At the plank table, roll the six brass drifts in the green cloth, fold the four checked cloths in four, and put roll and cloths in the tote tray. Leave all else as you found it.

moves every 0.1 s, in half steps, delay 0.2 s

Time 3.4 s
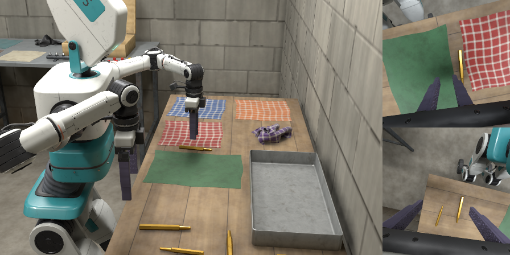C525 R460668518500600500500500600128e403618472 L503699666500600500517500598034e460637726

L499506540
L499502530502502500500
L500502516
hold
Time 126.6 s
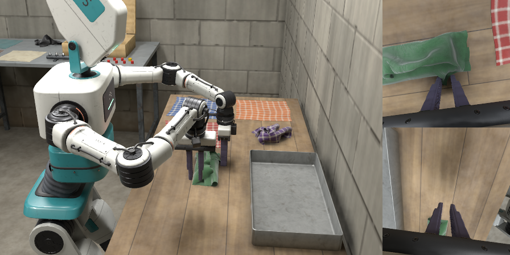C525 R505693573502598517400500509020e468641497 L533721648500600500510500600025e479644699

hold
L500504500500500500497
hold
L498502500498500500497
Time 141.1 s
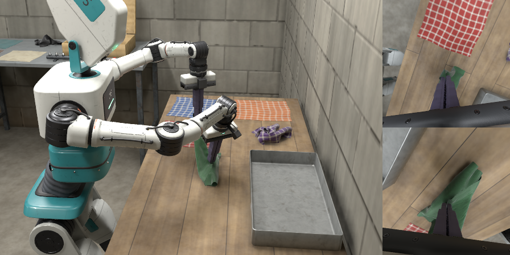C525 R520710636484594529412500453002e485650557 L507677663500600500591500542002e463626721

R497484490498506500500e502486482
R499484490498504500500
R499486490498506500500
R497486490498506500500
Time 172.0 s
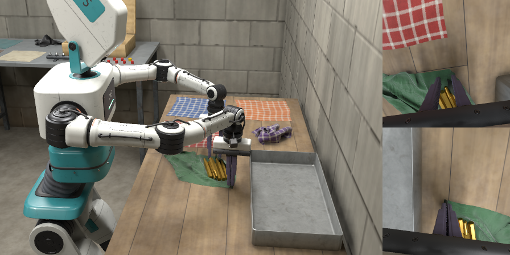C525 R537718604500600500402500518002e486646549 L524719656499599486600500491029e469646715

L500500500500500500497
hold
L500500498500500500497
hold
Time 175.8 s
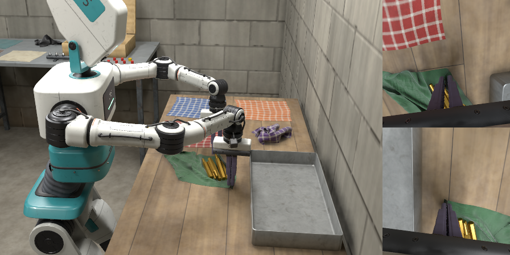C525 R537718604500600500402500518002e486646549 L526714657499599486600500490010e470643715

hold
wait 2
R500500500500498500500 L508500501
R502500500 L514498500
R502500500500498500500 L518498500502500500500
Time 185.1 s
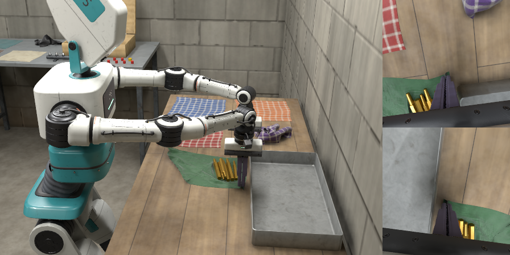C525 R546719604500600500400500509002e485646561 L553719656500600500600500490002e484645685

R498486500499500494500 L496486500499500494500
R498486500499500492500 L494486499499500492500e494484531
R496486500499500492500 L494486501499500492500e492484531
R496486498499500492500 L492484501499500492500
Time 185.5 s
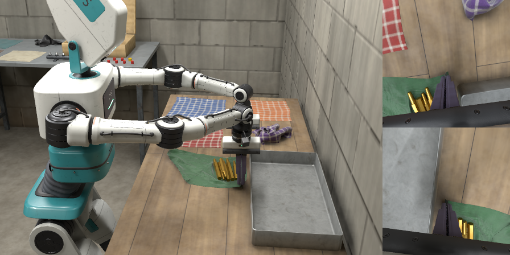C525 R546717604504600500401504509002e485645557 L552717656504600500600496491002e483644689

R494486501499500492500 L490486501499500492500
R490486501499500490500 L488486501499500490500
R488486499499500488500 L486488502499500488500
R486488502501500488500 L484488500499500488500
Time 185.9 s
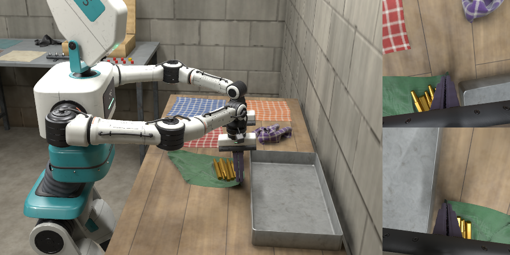C525 R545714604511599499401511509002e486643551 L550714657511599499599489491002e480642697

R484490502499500488500 L484490502499500488500
R482492500499500488500 L482492502499500488500
R482494500499500488500e499486476 L482494502499500488500
R482494502499500490500 L482494502499500488500
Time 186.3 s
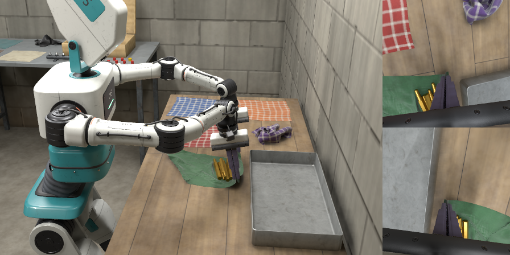C525 R541711604520598498403521509002e486642544 L547711657520598498597480491002e476641705

R482494502499500490500 L482496502499500490500
R482496502499500490500 L482498502499500492500
R482496500499500492500 L482498502499500492500
R482498500501500492500 L482498502499500492500
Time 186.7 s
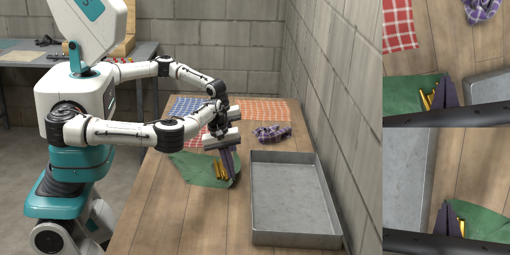C525 R538710605528596497404528509002e486640539 L543710657528596497596472491002e472641712

R482498502501500492500 L482500502499500492500
R482498502499500492500 L484500500499500492500
R484498502497500492500 L484500502499500492500
R484500502499500494500 L484500502499500492500
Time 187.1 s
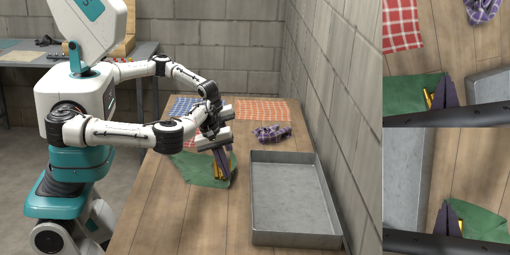C525 R534710605535594497407535509002e486640536 L539710657535594497593465492002e468641717

R486500502499500494500 L486500502499500494500
R486500500499500494500 L486498502499500494500
R486500500499500494500 L486498502499500494500
R486500500499500494500 L486500500499500494500
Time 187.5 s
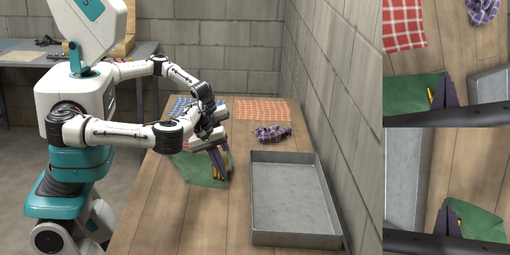C525 R531710605540591496409540509002e486639535 L536710658540592496591460492002e465642721

R492500501
L498500500
hold
hold
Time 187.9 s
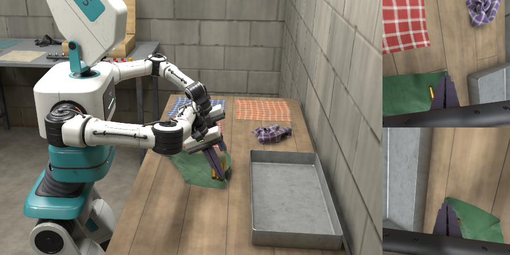C525 R529710606543590496410543509002e485639535 L534710658543590496590457492002e463642723

R492498501500500496500 L494496501502500496500
R486496502 L488496501501500494500
R486494500500500496500 L484496502500500496500
R484496500500500496500 L484496502500500496500
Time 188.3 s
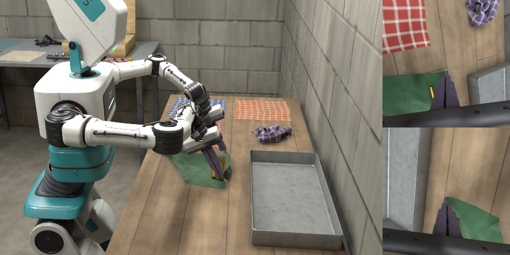C525 R527710606545589496411545508002e485639535 L533710658545589496589455492002e463642723

R484496500499500494500 L484496502499500494500
R484496502499500494500 L482498502500500496500
R482498502499500494500 L482498502500500496500e489496509
R482498502 L482498502500500496500e487496512
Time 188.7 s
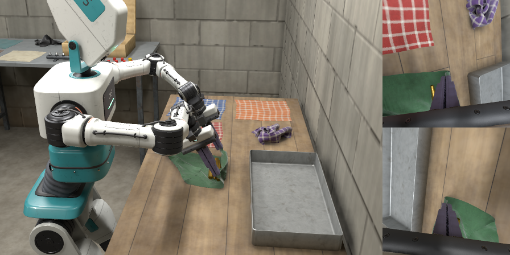C525 R525709606547588496412548508002e485639535 L530709658548588496587452492002e460642726

R482500502500500496500 L482498502499500494500e487496512
R484500502500500496500e500496504 L482500502e487500512
R484500502500500496500 L484500502500500496500
R484500502500500496500 L486502502500500496500
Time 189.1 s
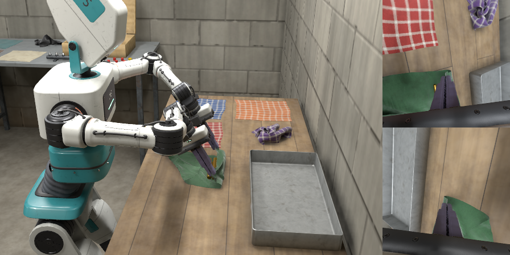C525 R520709606551586496414551508002e485639535 L525709659551586495585449492002e457642728

R482504500500500496500 L486504500500500496500
R484502500500500496500 L484502500500500496500
R486502502500500496500 L484502502500500496500
R486502502 L488502501500500496500
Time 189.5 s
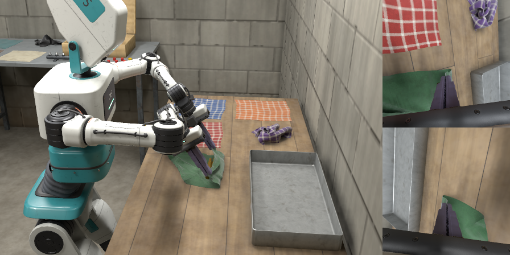C525 R517709607554584495416554508002e486639536 L522709659554584495584446493002e455643730

R492500501500500498500 L494500501
L498500500
R500500500
hold
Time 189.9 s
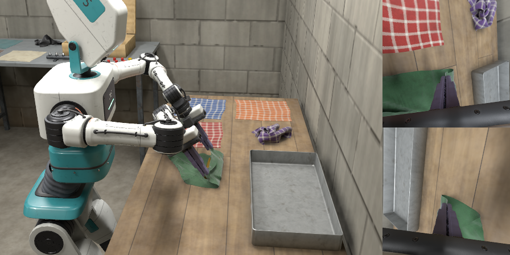C525 R515709607556583495417556508002e486639537 L520709659556583495583444493002e453643731

hold
R496502500 L496502500
R492504501500500498500 L492504501500500498500
R490506501498500496500 L488506501500500496500
R488506501 L488506501500500496500
R490506501500500498500 L490508501
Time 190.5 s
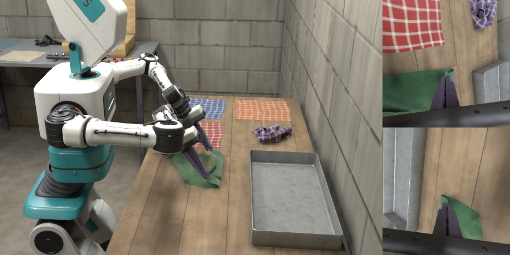C525 R514710607556583495418556508002e486640537 L519710659556583495582444493002e453644731

R492508499502500496500 L492508501500500498500
R492510499 L492508501500500498500
R490510501500500498500 L492508501502500496500
R492508501498500498500 L492510501
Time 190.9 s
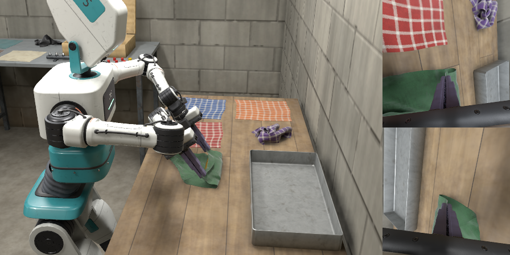C525 R512711607558581495419558508002e486641538 L517712659558581494581442493002e451645732

R492508501498500498500 L492510501500500498500
R494510501500500498500 L494508501
R494510501500500496500 L494510501500500498500
R494510501 L494510501
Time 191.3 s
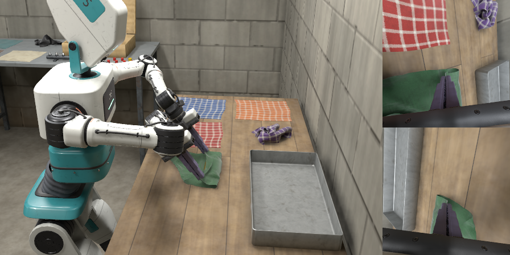C525 R510713607559580494420560507002e486642540 L516714660560580495580440493002e450646733

R494508501500500498500 L494508501500500498500
L496504500
hold
hold
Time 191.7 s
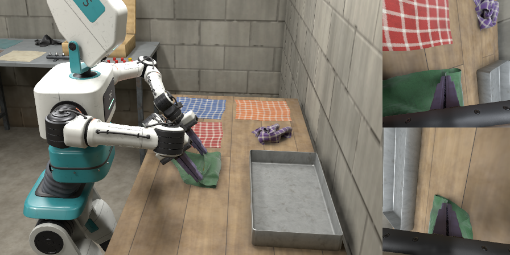C525 R509716608561579494421561507002e486644541 L514716660561579495579439493002e449648733

R500502500500500500524 L500502500500500500524
hold
hold
hold
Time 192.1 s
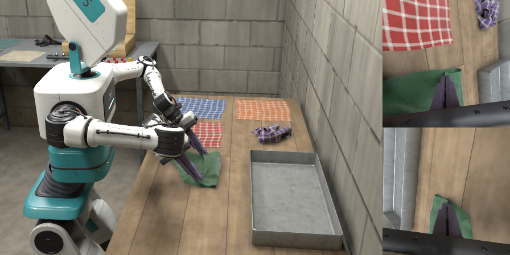C525 R509716608561579494421561507002e486644541 L514716660561579495579439493002e449648733

hold
hold
hold
hold
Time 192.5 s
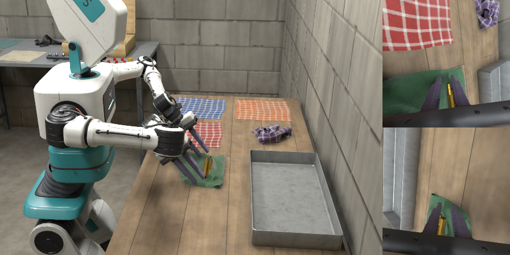C525 R509716608561579494421562507026e486644541 L514716660561579495579439493026e449648733

hold
hold
hold
R502500500
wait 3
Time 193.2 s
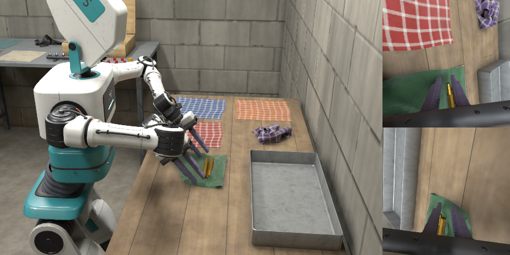C525 R509716608561579494421562507026e486644541 L514716660561579495579439493026e449648733

R492488499 L492490501
R482478500 L484478502
R476470503 L476470503
R474468503500498500500 L470468505
R476468503499496506500 L469468512501500506500
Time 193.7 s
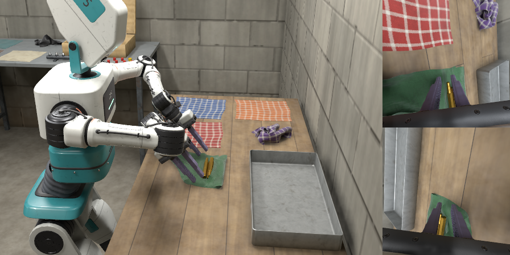C525 R507714607561579494421561507026e486643541 L512714660561579495579439493026e448647734

R478468505495492511500 L465474514502500516500
R482474504492486517500e501472494 L466480518503500524500
R484478504491482523500 L466484520503500530500
R486480504493482523500 L466486520502500534500
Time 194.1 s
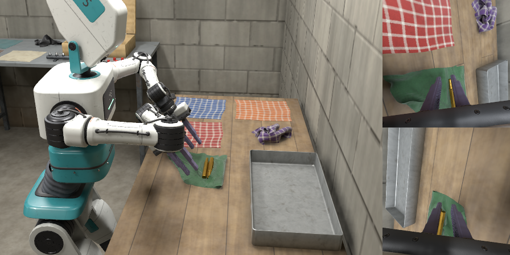C525 R502706608558581495419558504026e486640541 L505707662557582495582443492026e444643737

R487482506493482523500 L464490522502500534500
R489484507493480523500 L462494520504500532500
R489488509492478521500 L462500520503500530500
R491492509492476517500 L462504517501500526500
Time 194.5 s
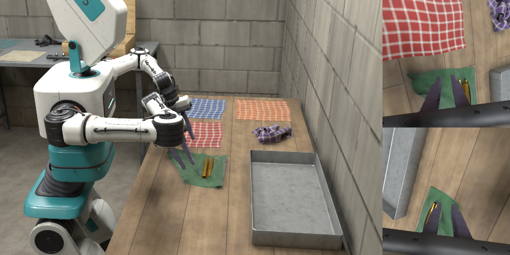C525 R499702609544590497411543489026e486635538 L498704667536593497593464491026e443638738

R493494511492474515500 L462506517501500524500
R493498511492472515500 L462510517503500522500
R495500511494472515500 L463514514503500522500
R495500509495476513500 L465514512502498520500
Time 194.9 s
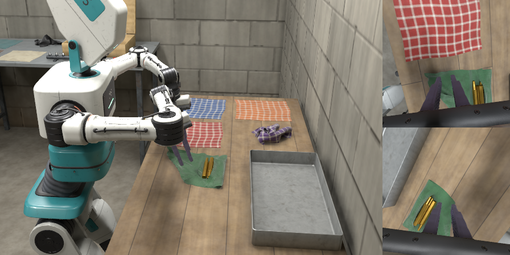C525 R497700611531595498409529469026e486633538 L489704671516599498598484491026e442637738

R495500509495480511500 L471512509502500516500
R496500504497488506500 L483506508
hold
hold
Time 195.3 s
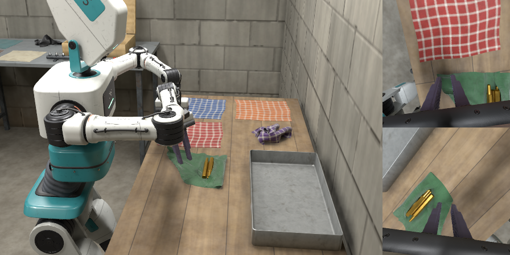C525 R495700613521598499414518452026e486633539 L482707674501600500600499491026e442638738

hold
R503502508500502502480
R506504513500502504500 L500500500500500502500
R507506521501502506500
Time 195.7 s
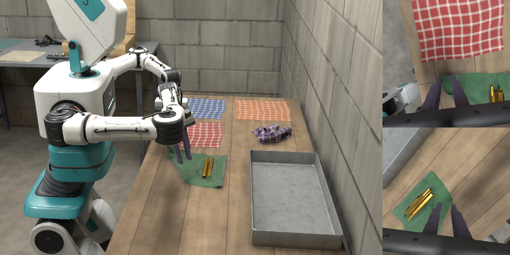C525 R495700614521598498415517450026e486634540 L481707674500600500600500491026e441638738

R509506527501504506500
R515508539501506510500
R518510548503508512500
R520514554504510514500
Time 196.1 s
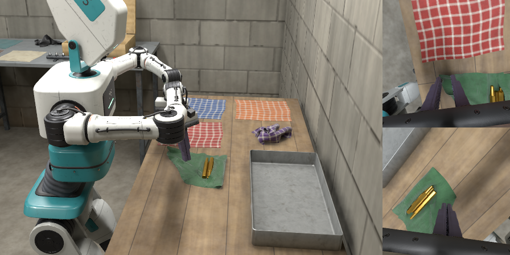C525 R497701619515599498413513453002e486635544 L481707674500600500600500491026e442638738

R523518558502510516500
R523524558502508514500
R522530554503506510500
R519538540
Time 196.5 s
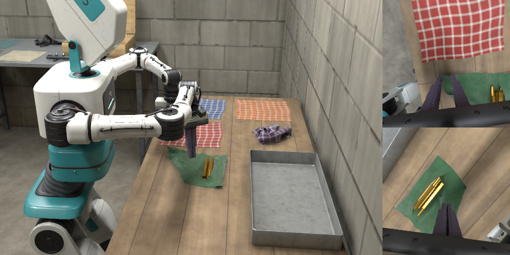C525 R502704631503600499409503459002e486638556 L481707674500600500600500491026e442638738

R515542524
R510540515
R507534509e497508510
R502528504e498510504 Le502494500
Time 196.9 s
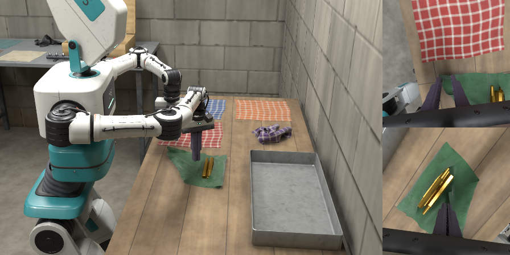C525 R506713639500600500408500461002e484643567 L481707674500600500600500490026e442638738

R502522500e500510500
R500520500 L502500498
R500514500
R500508500
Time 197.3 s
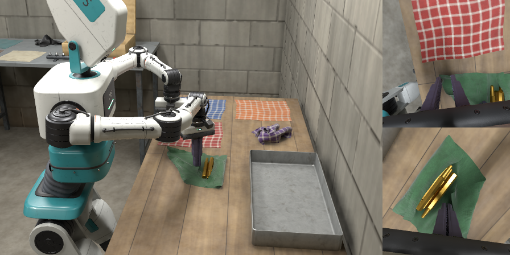C525 R506719640500600500408500461002e483646568 L481707674500600500600500491026e442637738

hold
hold
hold
R492498497
R485498492
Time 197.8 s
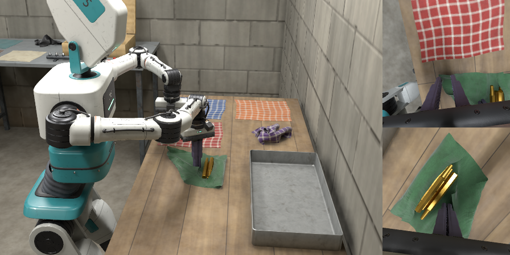C525 R506720640501600500408500461002e483647568 L481707674500600500600500491026e442638738

R483500490
R481500490
R479500490
R477500489
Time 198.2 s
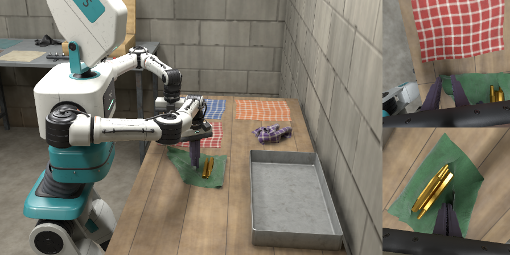C525 R504720638501600500408501461002e484647566 L481707674500600500600500490026e442638738

R475502489500500502500
R474502487
R474500487
R472500487
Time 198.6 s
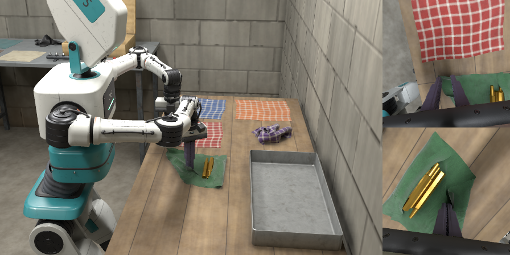C525 R499720636500600500408501461002e484647562 L481707674500600500600500491026e442638738

R472500487
R472500487
R472500487
R472500487
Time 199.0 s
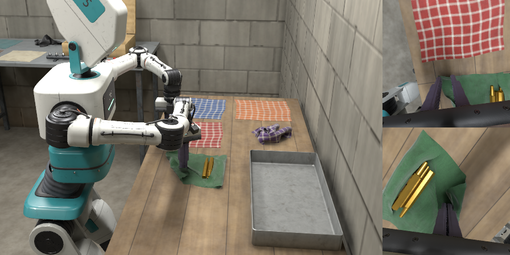C525 R493720634500600501408500461002e485648558 L481707674500600500600500491026e442638738

R472500487
R472500485
R472500487
R475500489e501494492
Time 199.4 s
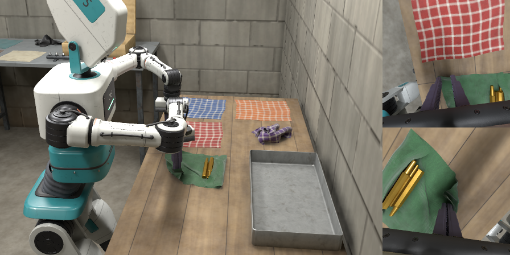C525 R487720630500600501408500461002e485648555 L481707674500600500600500491026e442638738

R485500492
hold
hold
hold
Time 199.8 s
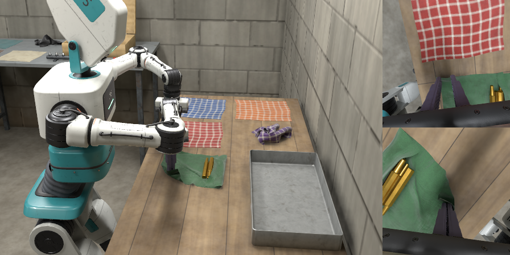C525 R482720628500600500408500461002e486647553 L481707674500600500600500491026e442637738

hold
R495500495500498500500
R491500489500494500500
R490502485500494500500
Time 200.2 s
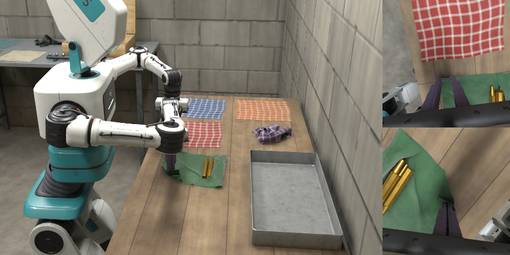C525 R481720628500600500408500461002e486647553 L481707674500600500600500491026e442637738

R490500483500494500500
R490500481500492500500
R490500481500492500500
R488500481498492500500
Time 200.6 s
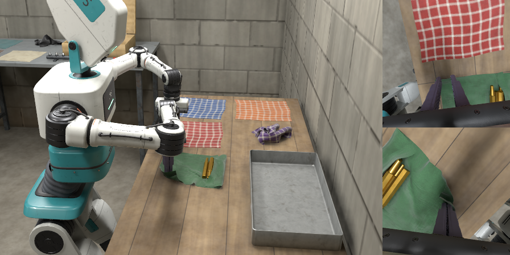C525 R479720624500600501410500456002e486647550 L481707674500600500600500490026e442637738

R488500479498492500500
R485500478500492500500
R485500478500492500500
R485500478500494500500
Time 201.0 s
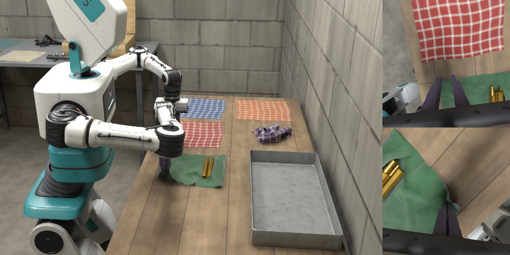C525 R476720620500600500413500451002e486647546 L481707674500600500600500491026e442637738

R485500478500496500500
R483500478
R483500478498496502500
R485500478
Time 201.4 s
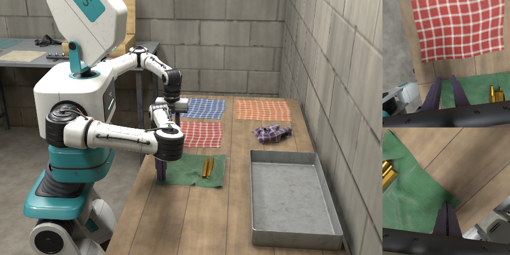C525 R473720615501600501415501447002e486647541 L481707674500600500600500491026e442637738

R485500476500498500500
R485502476500496500500
R483502478
R483500478500496500500
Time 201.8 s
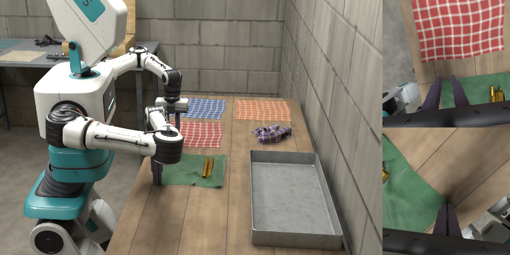C525 R469720610500600500416500445002e485647537 L481707674500600500600500491026e442637738

R486500480
R492500487
hold
hold
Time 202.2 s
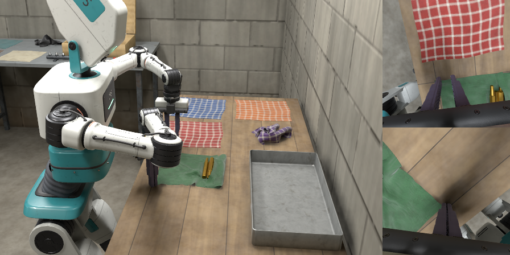C525 R466720605500600500418501443002e484647532 L481707674500600500600500491026e442637738

hold
R506486501500504500532 L515496494500500500506
R512470503500510500500 L533490488
R522458501500516500500 L552486482
R532450500500520500500 L566486476
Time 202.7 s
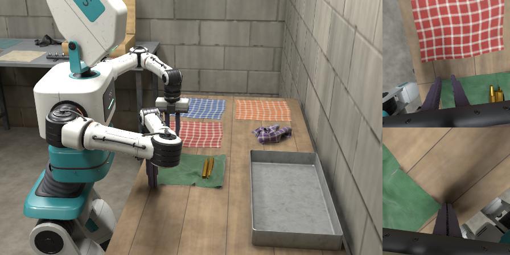C525 R467719605500600500417500444002e484647532 L482707673500600500600500491026e443637737

R540458501500526500500 L562490479
R547474503500530500500e500480498 L550494482
R553484502500532500500e500484498 L543498487
R557490501500534500500 L539500487
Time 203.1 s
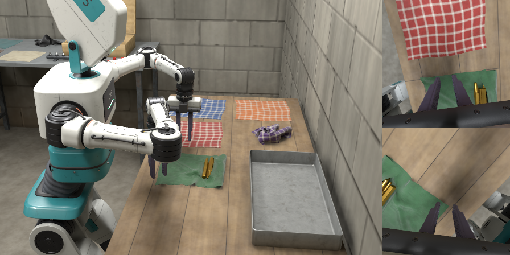C525 R472710605500600501411500455034e485642531 L494704669499600500600501491032e453637731

R559494501500534500500 L539502487
R561494503500534500500 L539500487e526494477
R563494503500534500500 L539502487e524496479
R563494503500534500500 L541502487e524498477
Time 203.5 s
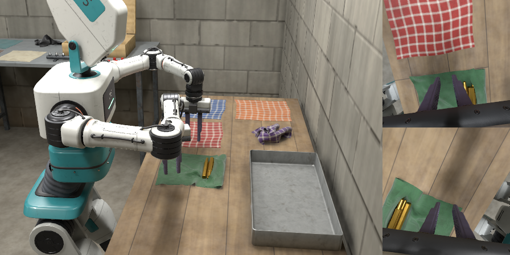C525 R486707606500600500402500482034e485640530 L504704666499600500600501490032e460636726

R561496503500534498500 L537506490
R559498501500534498500 L535506490
R557500501500532498500 L535506490
R557506501500530498500 L537510490
